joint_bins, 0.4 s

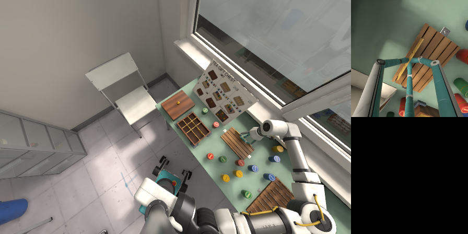R joints 122 56 -111 82 -80 84 47, 649 -334 33, 0 0 -100, -92 40 0, 0, tips 0 -7 199, 4 3 199, -4 3 199. Torso joints 159. Base. Camera 263 19 903, 31 18 -93, 49 -87 -1

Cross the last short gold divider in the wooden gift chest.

140 127 134 127 132 145 126 56 128 131 126 124 126 125 131 126 125 128 128 128 128
